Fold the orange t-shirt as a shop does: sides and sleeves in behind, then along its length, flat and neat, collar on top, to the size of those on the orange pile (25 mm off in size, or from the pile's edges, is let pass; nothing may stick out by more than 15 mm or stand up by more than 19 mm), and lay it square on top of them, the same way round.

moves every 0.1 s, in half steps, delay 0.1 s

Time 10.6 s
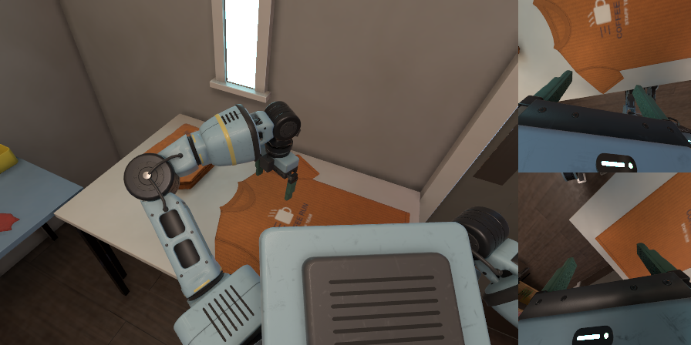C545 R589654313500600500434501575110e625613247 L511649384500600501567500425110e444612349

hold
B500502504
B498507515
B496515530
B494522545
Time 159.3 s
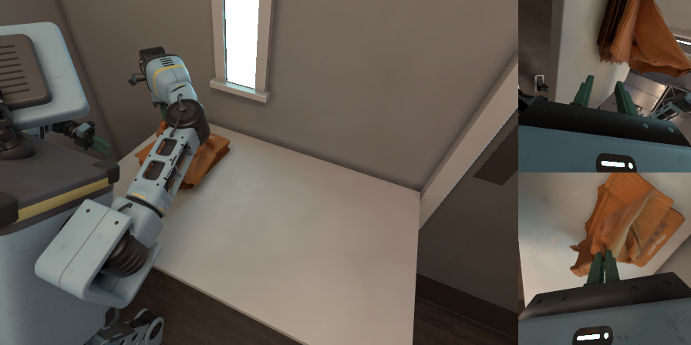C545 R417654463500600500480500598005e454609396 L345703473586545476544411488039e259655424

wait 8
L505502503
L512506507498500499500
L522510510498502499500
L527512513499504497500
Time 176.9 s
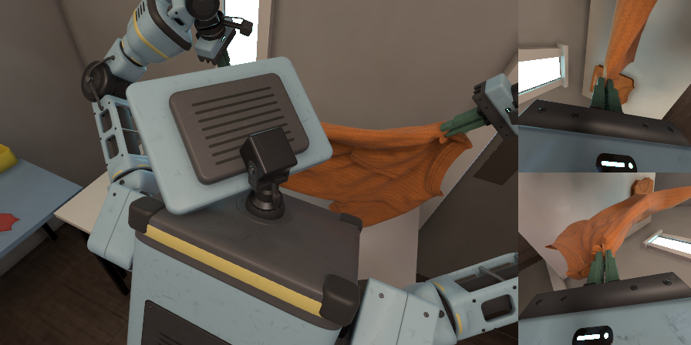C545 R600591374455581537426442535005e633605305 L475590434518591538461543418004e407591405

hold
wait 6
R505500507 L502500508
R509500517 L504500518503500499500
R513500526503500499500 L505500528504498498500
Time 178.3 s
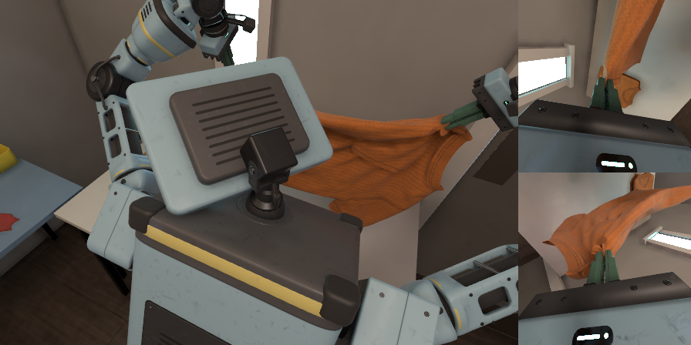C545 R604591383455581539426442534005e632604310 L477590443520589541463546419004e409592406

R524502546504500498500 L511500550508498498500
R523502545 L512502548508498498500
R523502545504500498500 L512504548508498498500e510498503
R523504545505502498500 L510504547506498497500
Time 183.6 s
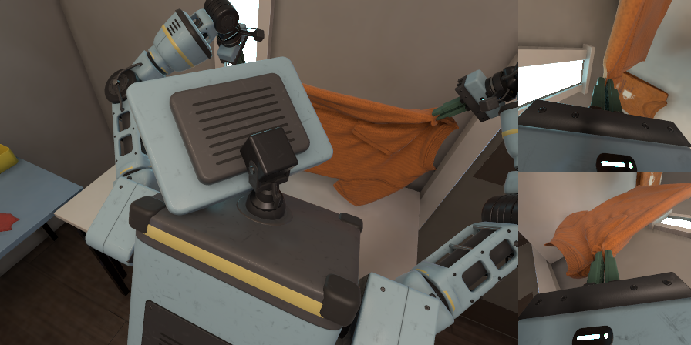C545 R618605411459580543424444532005e625607327 L484604472522583551467555423004e415600413

R502544492498498499500 L496546495496500502500e484512500
R498550487497498498500 L494550487496500502500
R494554483496496500500 L492556482494500503500
R492554477495496502500 L488552477494500503500
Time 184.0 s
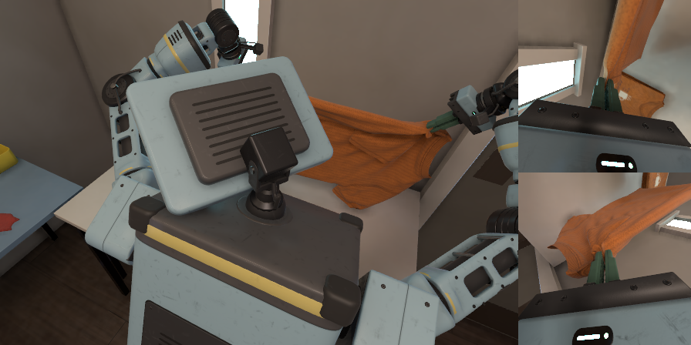C545 R618615409459582541423445533005e629612323 L483614471520585548466552422004e412604413

R492550470495496502500 L486548472494500503500
R487546463496496500500 L484544463494500503500
R483542458496496500500 L480544459494500503500
R482540455493496501500 L479542456494500503500
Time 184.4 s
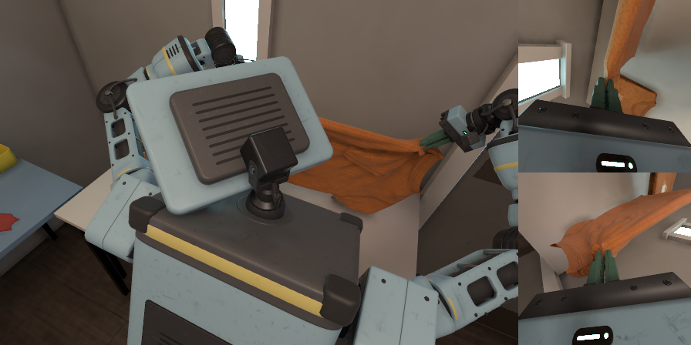C545 R616626403458583537423446533005e633619316 L480625465519588544465548419004e406609412

R482540455493496501500 L479542456494500503500
R483542458495496502500 L481542457494500503500
R484544459495496502500 L483542458495500502500e471512486
R484542459 L482542460495500502500e472508484
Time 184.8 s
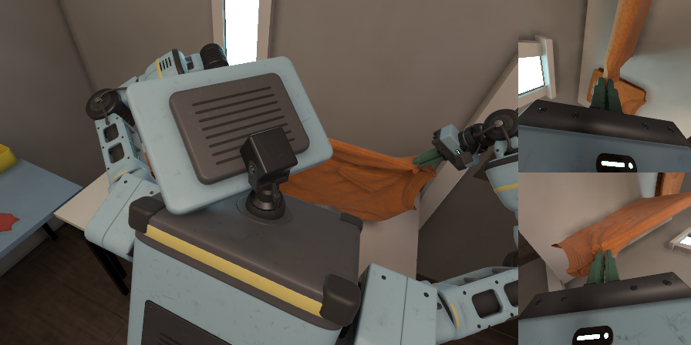C545 R612635394457584532422447533005e636624307 L476634455517590540465544417004e399613410

R483542458496498500500e508512458 L482542460496500502500e471516486
R483542458496496500500e505508459 L482542460496500502500e476520486
R483542461496496500500e504510461 L482542460495500502500e477516484
R485544462495498502500e504514461 L481544461494500503500
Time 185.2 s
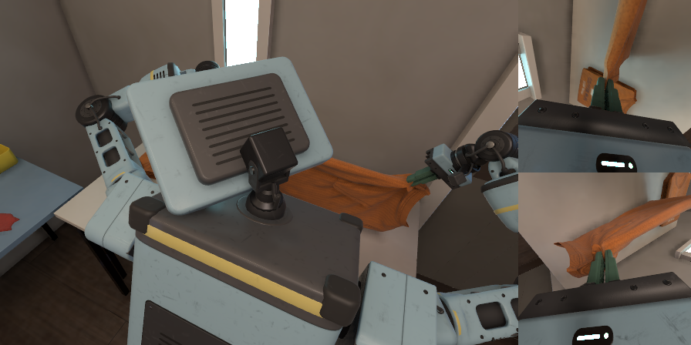C545 R608645385456585529421448533005e638627298 L473644446516591538464541416004e393617407

R485540462495498502500e502510464 L482540462
R485536462496496500500 L484536463496500502500
R487534467496496500500 L485532466496500502500
R487534470 L485534471496500502500
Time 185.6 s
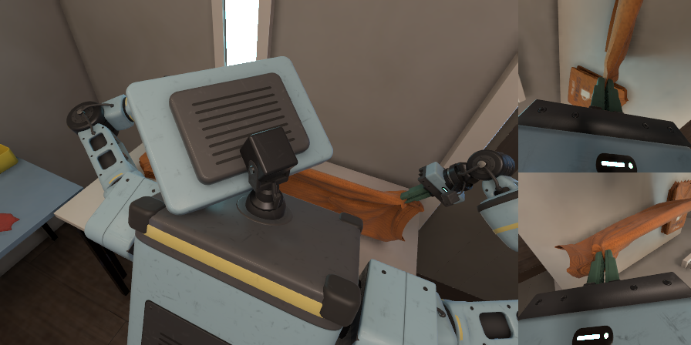C545 R604653376455586525421449534005e639630290 L469652438515593535464538415004e387620403

R490526473497498501500 L487528474497500501500
R491524476 L491524476497500501500
R493520480498498499500 L491520479496500502500
R494518483498498499500 L491516483
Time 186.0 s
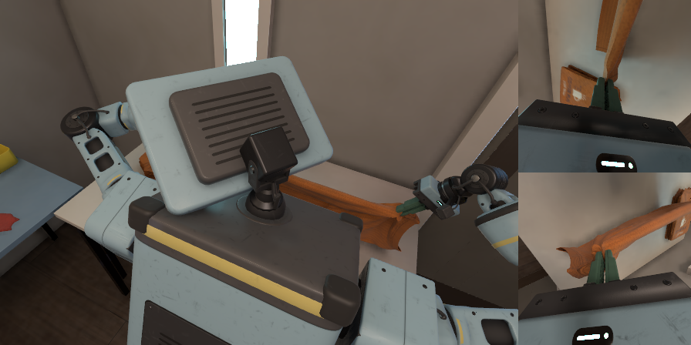C545 R602660370454586522421449534005e639631284 L466659432514593533464536414004e384622401

R494514487 L494514487
R495508493498500499500 L495508493
hold
L500500500
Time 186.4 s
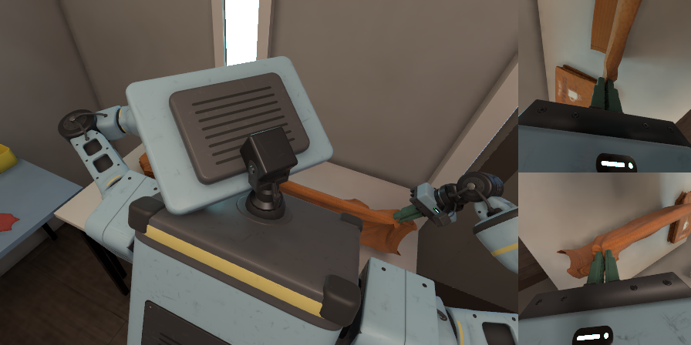C545 R600663367454587521421450534005e639632282 L465662429513594532463534414004e383623400

hold
R503498499
hold
hold
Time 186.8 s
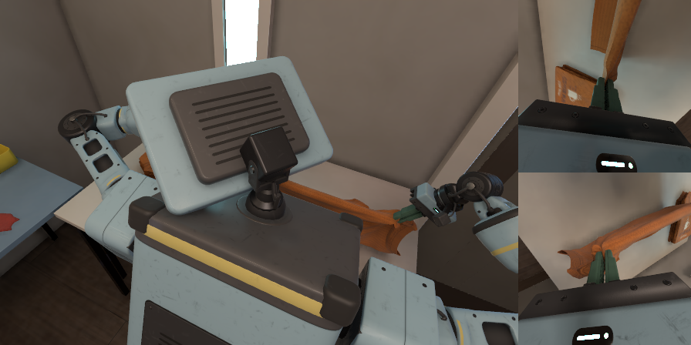C545 R601663367454587520420450534005e639632282 L465662429513594532463534414004e383623400

R500500500
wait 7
R502500501 L501500503 B499500500
R502500504 L502500505 B498500500
R503498506 L502500505 B496500500
R504498509 L502500508 B495500500
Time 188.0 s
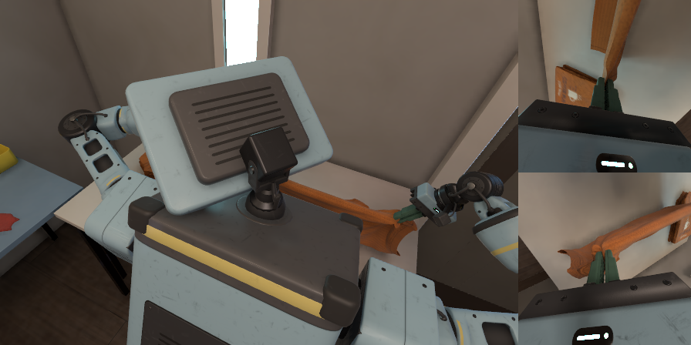C545 R601663368454587520420450534005e638632282 L465662429513594532463534414004e383623400

R506498510 L505500512 B494500500
R506500513 L505500515 B493500500
R507500516 L507498516 B492500500
R509500517 L507498516 B490500500
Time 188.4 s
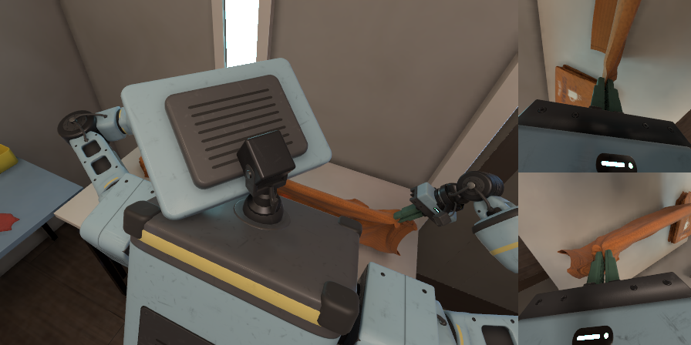C545 R601663368454587520420450534005e638632282 L465662429513594532463534414004e383623398

R510498519 L508500518 B489500500
R510498519 L507500520 B489500500
R510500522 L509498524 B488500500
R511500525 L511500525 B487500500
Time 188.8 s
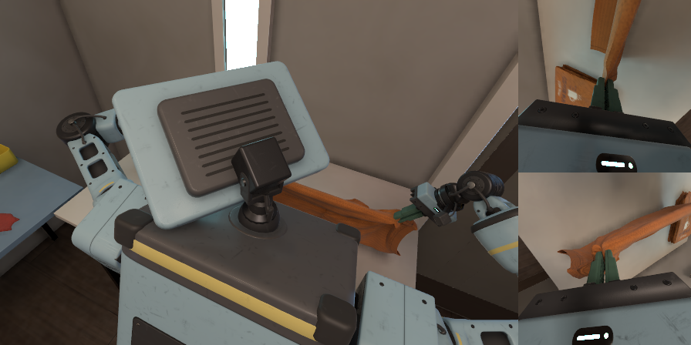C545 R601663368454587520420450534005e636632282 L465662429513594532463534414004e383623396

R511500525 L511500525 B486500500
R511498525 L510500527 B485500501
R512498528 L512500528 B485500501
R514498528e499494527 L511498529e517490510 B484500500
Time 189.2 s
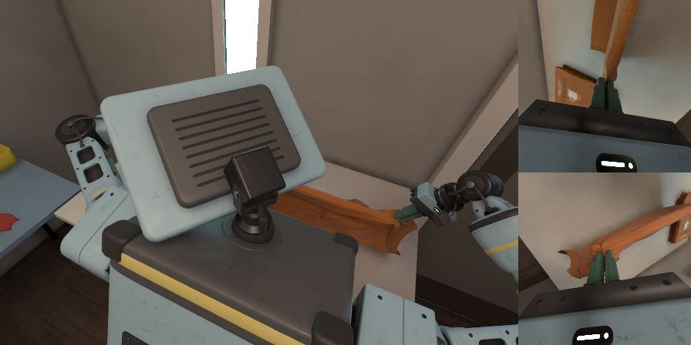C545 R601663368454587520420450534005e633633282 L465662429513594531463534414004e384623393

R513500530 L513498530 B484500500
R514500528 L513498530 B484499500
R514500531 L514500531 B483499500
R516500532 L514500531 B483500500
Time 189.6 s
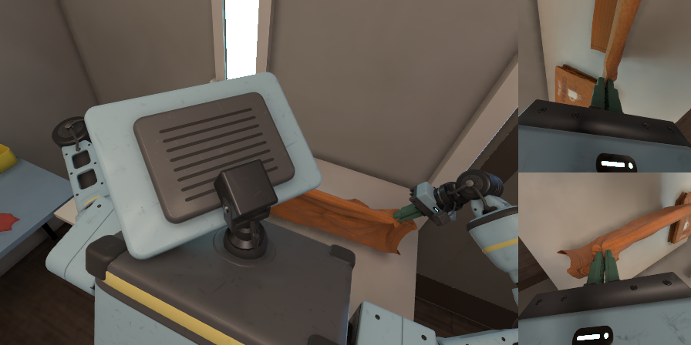C545 R600663368454587520420450534005e630633282 L465662429513594531463534413004e385622389

R513498530 L513500530 B483500500
R513498530 L510500531 B483500500
R514500528 L513500530 B483500500
R514500528 L514500528 B484500500
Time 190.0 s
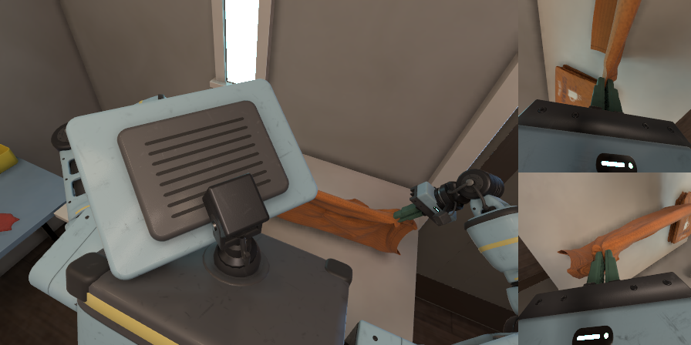C545 R601663368455587520420450534005e626633281 L465662429513594531463534414004e387622385

R514500528 L513500530 B484500500
R514500528500500500500 L513500530 B485500500
R512500528 L512500528 B485500500
R512500528 L512500528 B485500501
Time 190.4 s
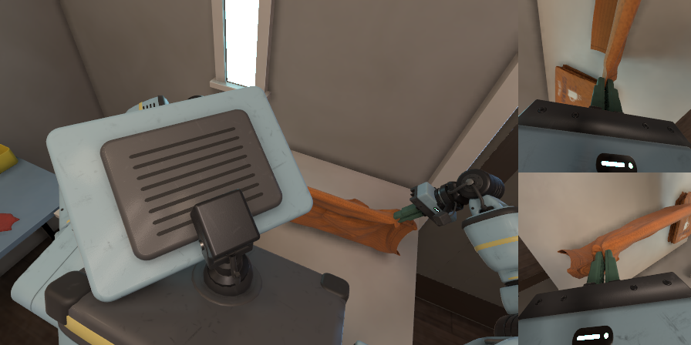C545 R601663368454587520420450534005e621633282 L465662429513594531463534413004e388622381

R511500525 L510498527 B486500501
R509498524 L509498524 B487500500
R510498522 L509500524 B488500500
R511500520 L509502521e515496506 B489500500
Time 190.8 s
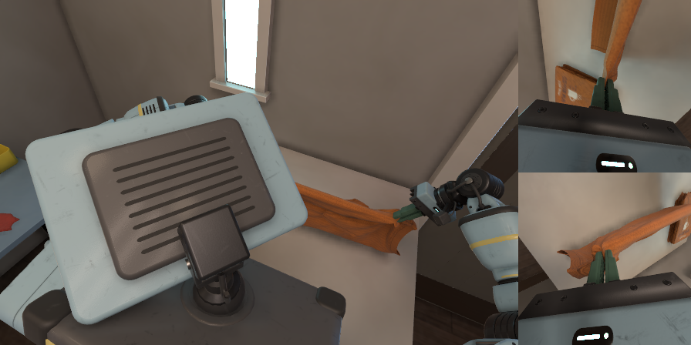C545 R600663368454587520420450534005e617632282 L465662429513594531463534413004e390622377

R510500519e492492518 L508500518e513492505 B490500500
R506500517 L507500516 B491499500
R505498515 L507498516 B492499500
R507502511 L506500513 B493500500
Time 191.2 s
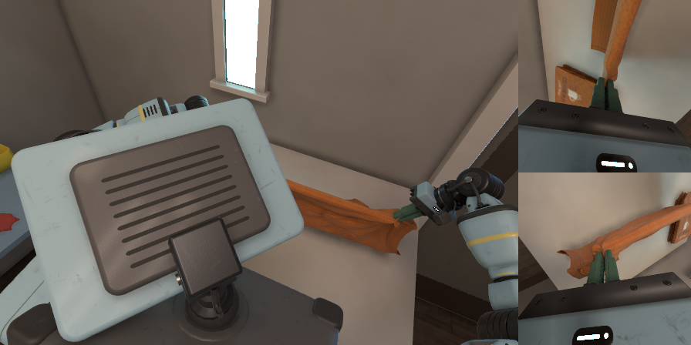C545 R600663368454587520420450534005e613631282 L465662429513594532463534413004e391621374

R507500511 L505500512 B494500500
R502500508 L501500510 B495500500
R502500505 L502500505 B496500500
R502500504
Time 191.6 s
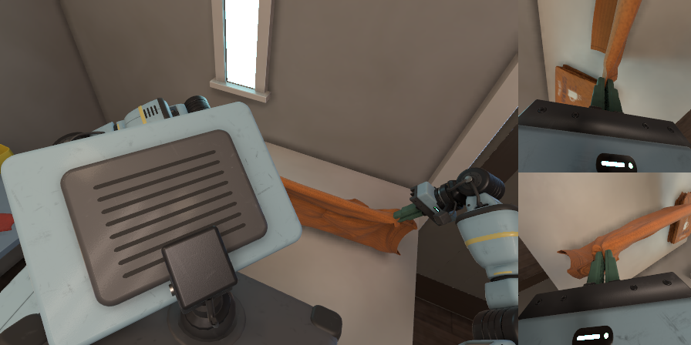C545 R600663368454587520420450534005e611631283 L465662429513594532463534413004e392622373

L501500503
R502500501
hold
hold
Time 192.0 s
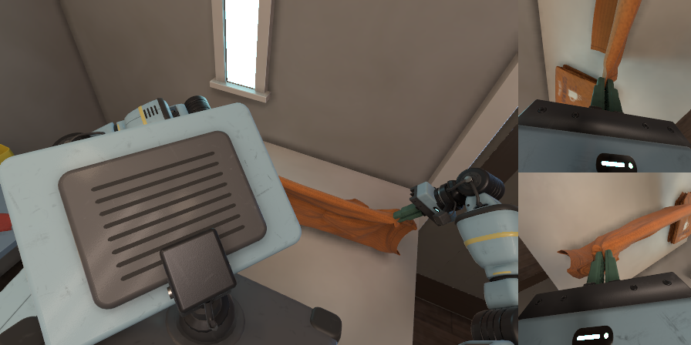C545 R600663368455587520420450534005e610631283 L465662429513594532463534413004e393622372

hold
R500500500 L500500500
hold
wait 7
R497502494 L497504494
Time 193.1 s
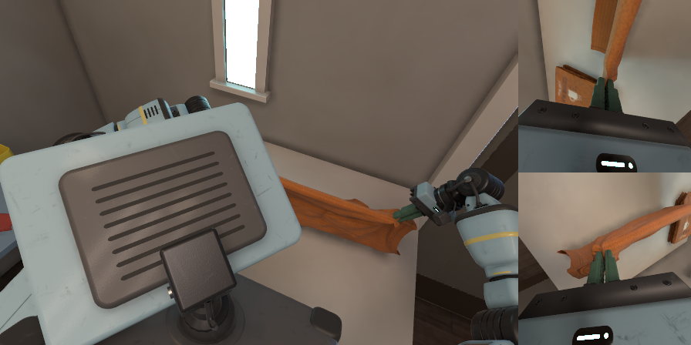C545 R600663368454587520420450534005e610631283 L465662429513594532463534413004e393622372

R495506485 L494508487
R493510480 L489510482503500499500
R491512479 L491512479
R491516476 L488516477
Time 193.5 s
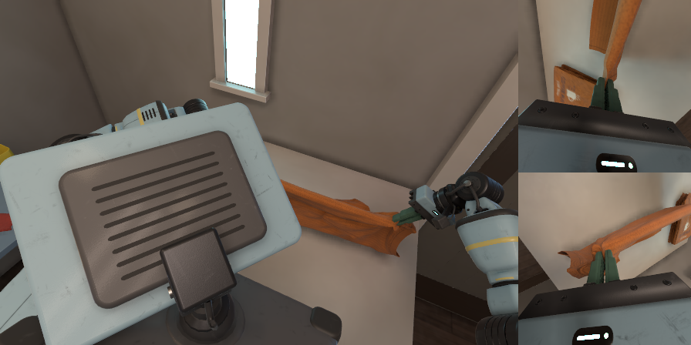C545 R599664365455587520420450534005e612632280 L464663427513594533463535414004e390622371

R489518475498500499500 L487520474500502500500
R489520471 L486522472503502499500
R488522468 L487524470
R487526467499500497500 L484526468503500499500
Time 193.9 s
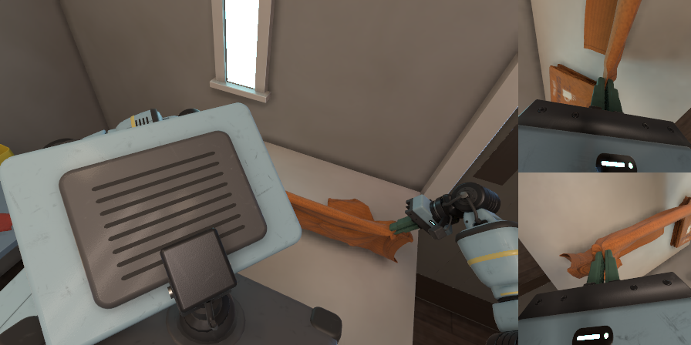C545 R597668360455587520420451535005e614634273 L462667421514593534463537415004e385625369

R487530467 L485530466
R486536464499498497500 L485536466501500498500
R486540464499498497500 L485540466504500498500
R486542464498500496500 L483544465
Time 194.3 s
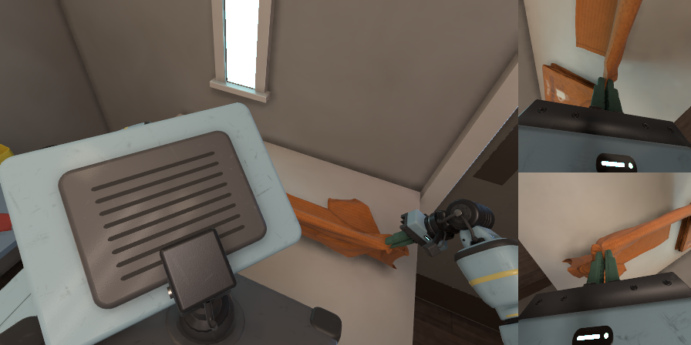C545 R594675352457588519419453535005e617637265 L459674414515592536463539415004e379628366

R487544467 L483544465503500499500
R487546467498500496500 L485544466503500499500e477510484
R487546467 L487544467503500499500e478508485
R487544467499500497500 L485544466503500499500
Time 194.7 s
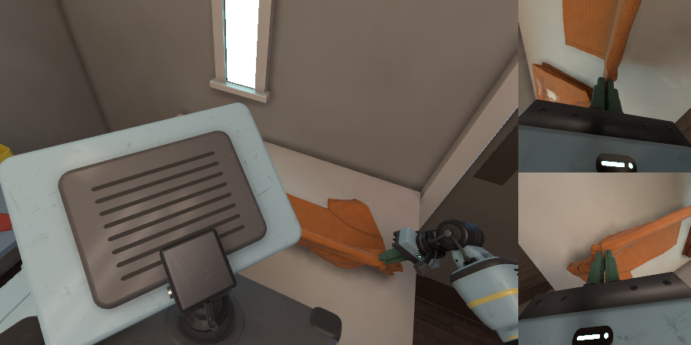C545 R591685345459589518418455536005e618640258 L455684407516591538464541416004e373631363

R486544464498500496500 L483544465503500499500
R484540463498500495500 L484540463504500498500
R484538463498500495500 L482538462
R483538461497500494500 L482536460503500499500
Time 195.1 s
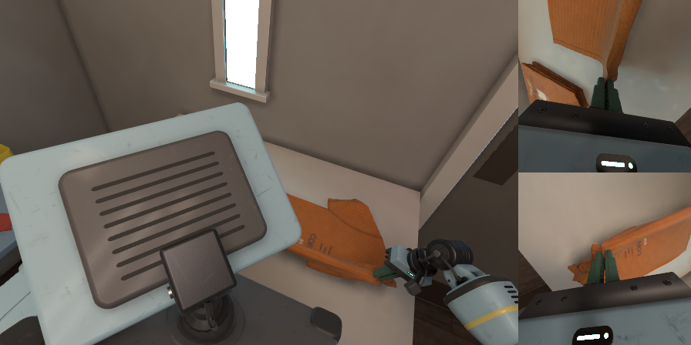C545 R587694337461591517417457536005e619642251 L452693399517590540464544418004e368634359

R483536458497498494500 L482534460503500499500
R483534458497498494500e501496473 L480534459503500499500
R483534458497500494500e500496475 L480534459503500499500
R483534461496500491500e500500475 L482536460503500499500
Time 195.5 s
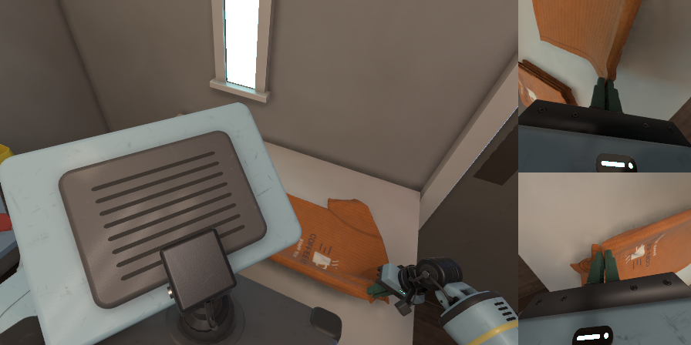C545 R583702328465592515415462536005e619642245 L448701390518589542465546418004e363637355

R483538461496500491500e499502481 L483536461
R486538464496500491500 L483536465
R487536467496500491500 L485536466
R487534470495500493500 L487534470
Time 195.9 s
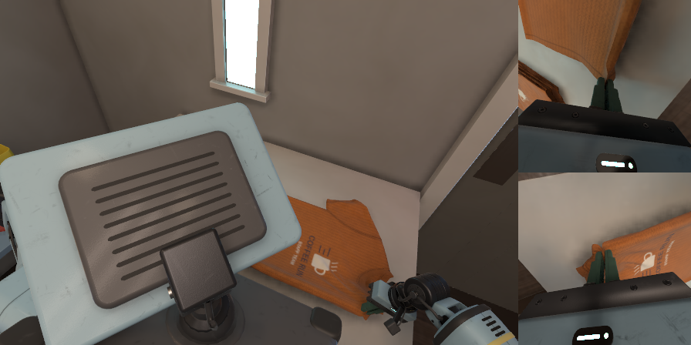C545 R580710320471595513413468537005e619642241 L444709382519588543465547419004e360640351

R490532473497500494500 L488532472
R491528476497500494500 L488530477
R491526476497500494500 L490526478
R491522479497500494500 L491520479
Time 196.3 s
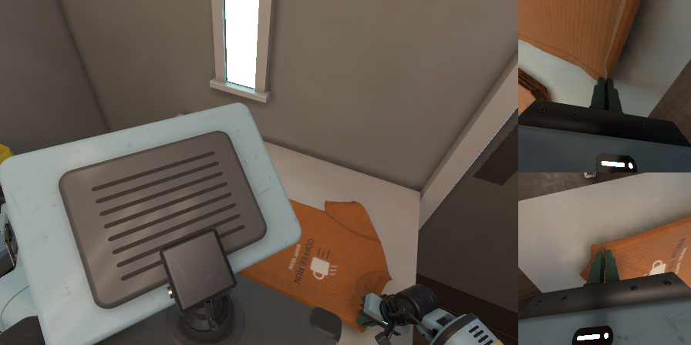C545 R577717314476596511411474538005e619644239 L442716375519588543465547419004e359642349

R492518482497500494500 L492518482
R493516484 L493516484
R495512488498500496500 L494512487
R499506493 L497506494
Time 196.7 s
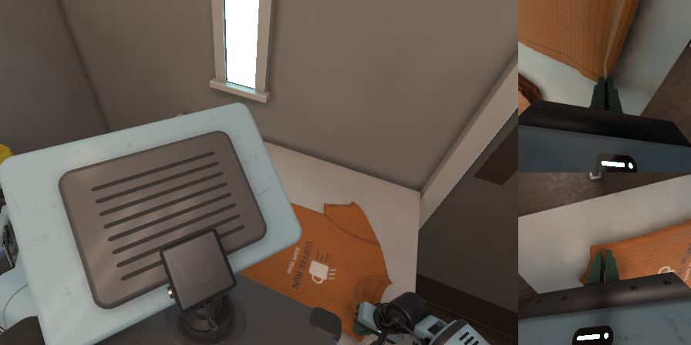C545 R575721310480597509411478539004e618645238 L440721371518588543465547419004e358644348

hold
hold
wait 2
R501500498501498498510 L500500500500500500510
R504500498 L498500499498498499500
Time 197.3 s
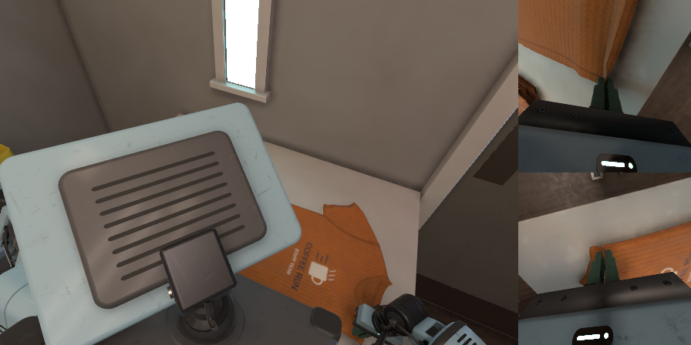C545 R575722309481598508410479539004e618645238 L440721370518588543465547419004e358644348

R509500496500500500523 L498498499495498502512
R512498495 L499496497491500504500
R512494495500500500512 L498490496487500506504
R512488495 L497482494482500508500
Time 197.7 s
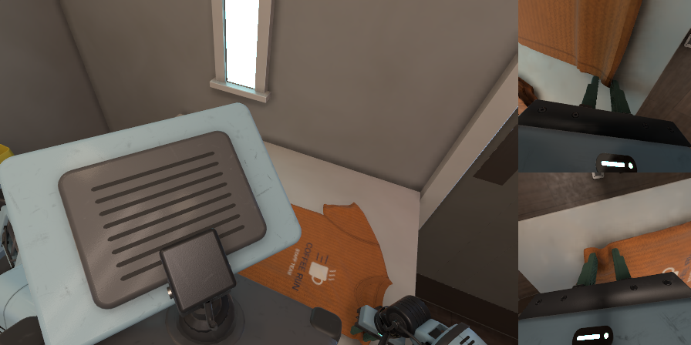C545 R577722308481598509410479539027e618645237 L439721370517590540465543417022e358644348

R512482495 L498474492479500509500
R508478498497504501500 L498474495485500505500
R504478500497510501500 L500478500494502503504e502482505
R501474503497512498500 L499478502494502503500e504486505
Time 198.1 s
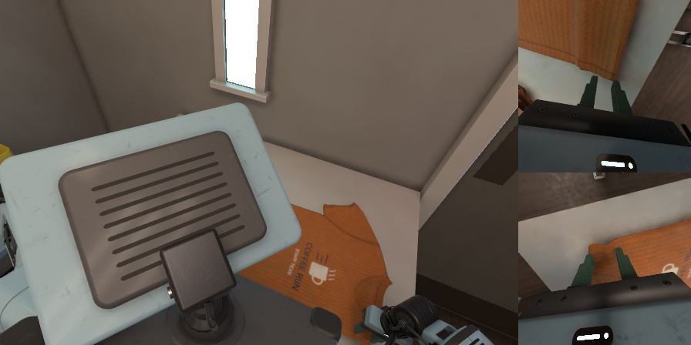C545 R579719307481598508411479540040e618643234 L439716369512595528463531412026e359641349

R502470505497514498504 L502472504494500503500e506490506
R504466509496516500500 L502470505494498503500
R506468510496518500500 L504470509491500504505
R506472513496520500500 L503474511490500506500
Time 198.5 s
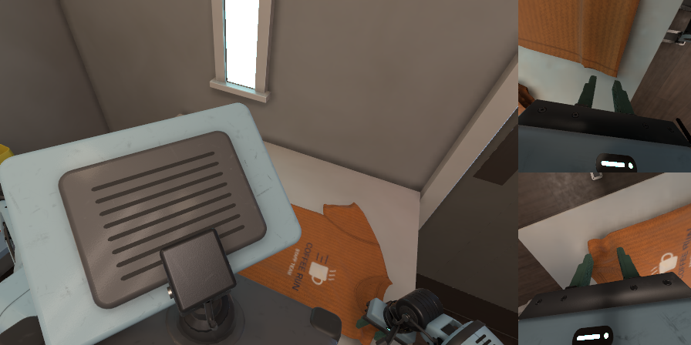C545 R580712308483598508415481550044e619641235 L439710370510597524462526411030e359638350

R507476516494522499500 L505478515491500504503
R510480519495526497500 L508484518494500503500
R511484525495528497503 L511488525496500502503
R513486533495528497500 L518490533496500502500
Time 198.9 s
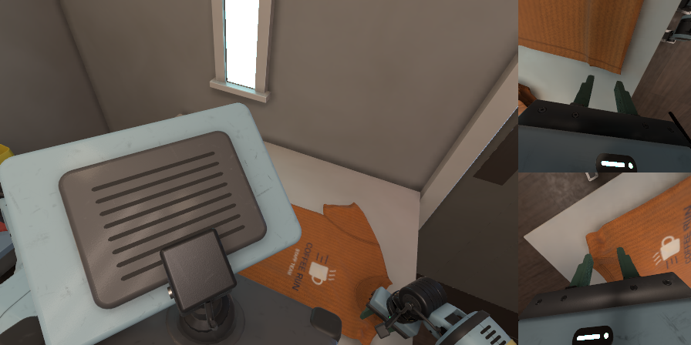C545 R581707312485599507425484564044e619641238 L440705373507598517462518410038e361637353

R517488539495530497503 L520490541495500502500
R519490543495532497500e501498539 L524492546495500502500
R520490546495530497500 L525494549496500502505
R521490549495530497500 L526494552496500502500
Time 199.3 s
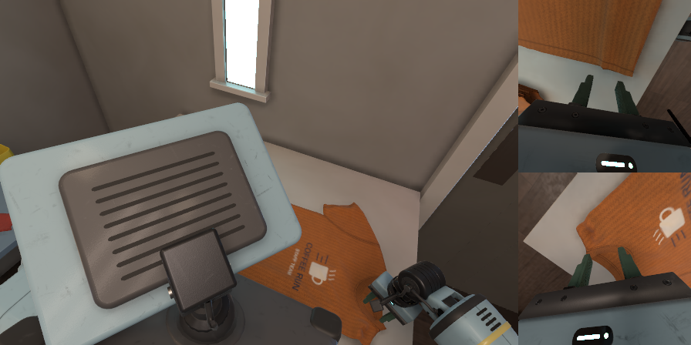C545 R585704320489599506441489580047e619641245 L445703381506599513461514409041e367636358

R521494551495530497500 L528496553496500502503
R522494550497530498503 L528496553496500502500
R522496550497532498500 L526498552496500502500e542496526
R522498550495532497500 L525498549497500501500e537492523
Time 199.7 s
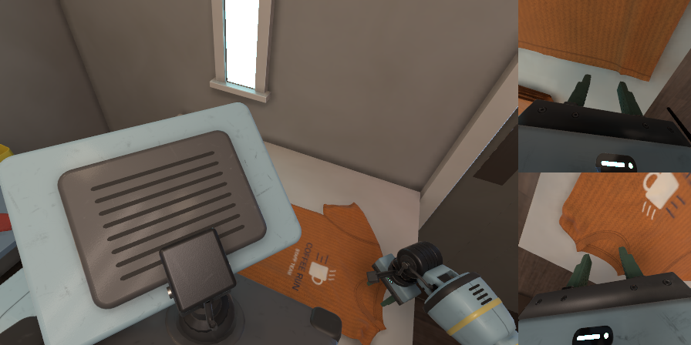C545 R590702331492600504461493592050e618642255 L451702392504599510461510408049e375636364

R522500547495530497500 L524500546497500501500
R521502544498530496500 L523502545496500502500
R520502546499530497500 L524504543497500501500
R520508546499532497500e488498541 L524508543497500501500
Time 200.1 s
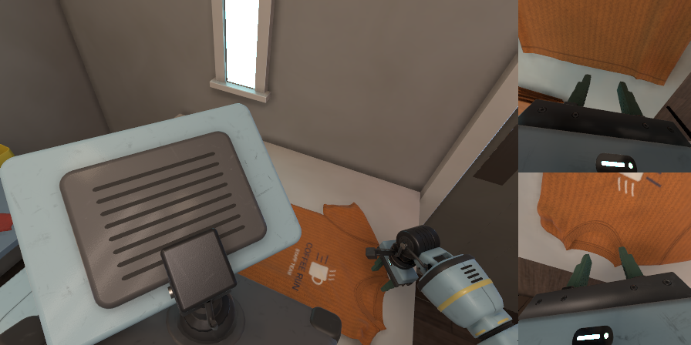C545 R594702341495600502484497599050e616644265 L456702403503600507461507408049e384635369

R522510547499532497500 L523510545497500501500
R521512544499530497500 L522510542497500501500
R519514543498528496500 L521512540496500502500
R518514540499526497500 L520512537
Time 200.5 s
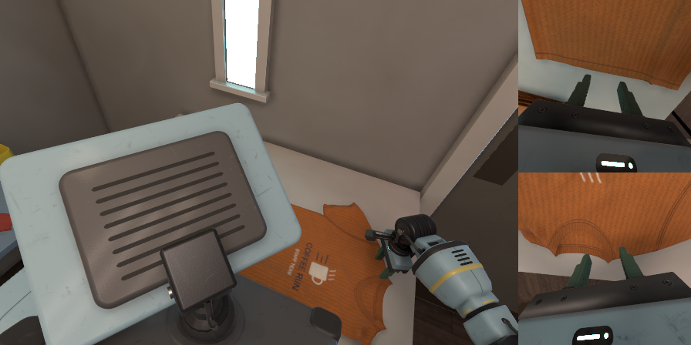C545 R599705351497600502507498600050e613644274 L461704412502600504461504408049e393637373

R516514537499524497500 L518514533497500501500
R515514534498522499500 L517512530
R514512531498520499500 L515510529
R512512528499516497500 L513510526499500502500
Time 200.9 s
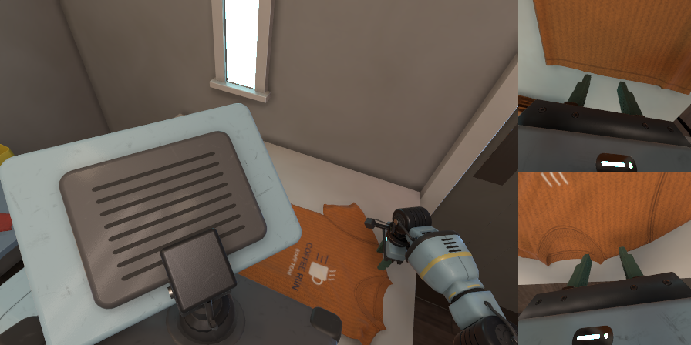C545 R603708360499600500526500597050e609646283 L465707420501600501461501408049e402639375

R510512522499514497500 L511510520
R508510518501512498500 L509510517
R507508516500510500500 L506508513500500500500
R504504509500506500500 L504504509
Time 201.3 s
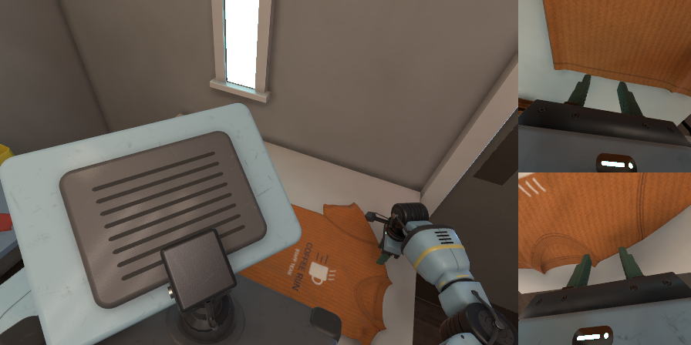C545 R605710365500600500537500593050e606647288 L467709424500600500461500408049e408641376

hold
hold
hold
R501508503 L501506498e503494502
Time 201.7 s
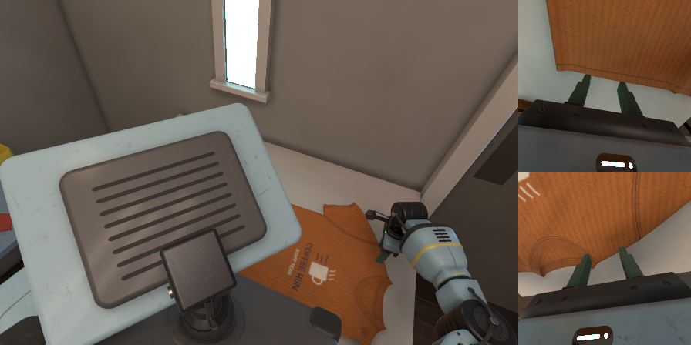C545 R605711366500600500539500592050e605647289 L468710426500600500461500408049e409641376

R502514504 L503514499
R502522504 L504520500
R504528505 L503528499
R503532506 L504530498
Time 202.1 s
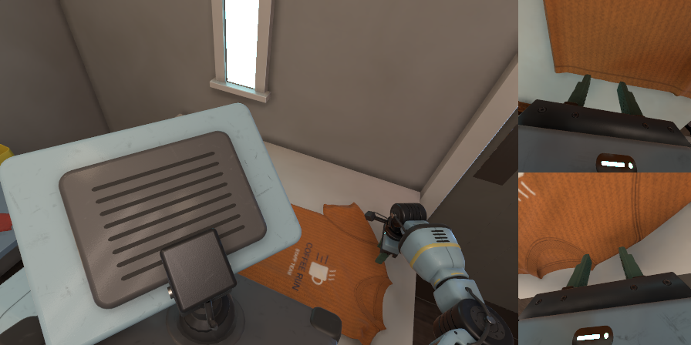C545 R606713367500600500539500592050e604648290 L468712425500600500461500408049e410641376

R502530508 L504532498
R503530506 L504530498
R504530505 L505528498
R502524504 L504524498
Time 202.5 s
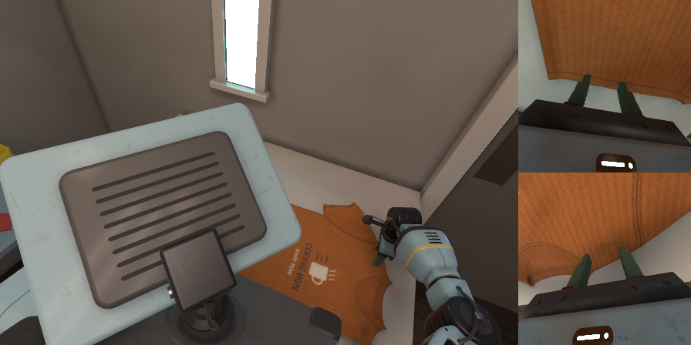C545 R607720368500600500539500592050e602651292 L469719425500600500461500408049e412645376

R502516504 L503518499
R501508503 L500508500
R500504500500502500500
hold
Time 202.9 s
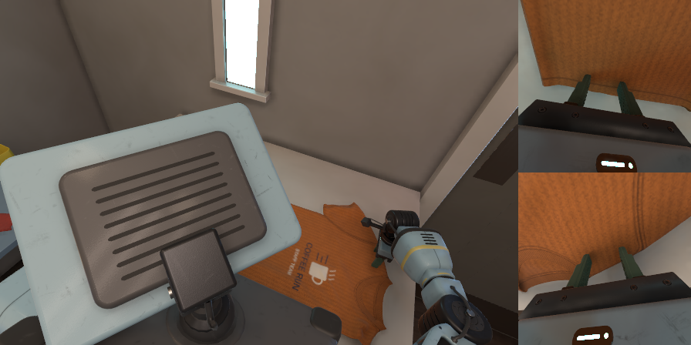C545 R607724369500600500539500592050e600653294 L470723425500600500461500408049e413647376

R500500500
hold
R500502500 L500504500
R500506500 L500506500
R500508500 L500508500
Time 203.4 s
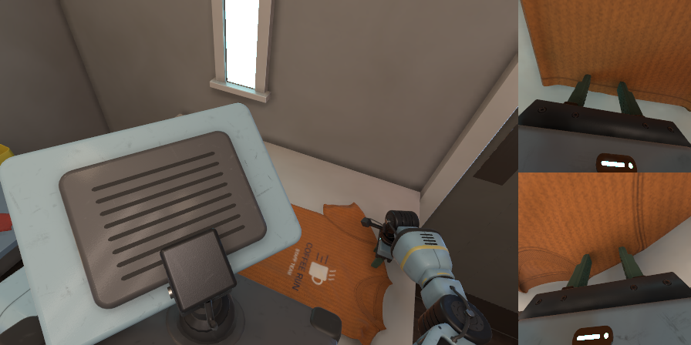C545 R607724369500600500540500592050e600653294 L469723425500600500461500408049e413647376

R500508500 L500508500
R500508500 L500508500
R500508500 L500508500
R500508500 L500508500
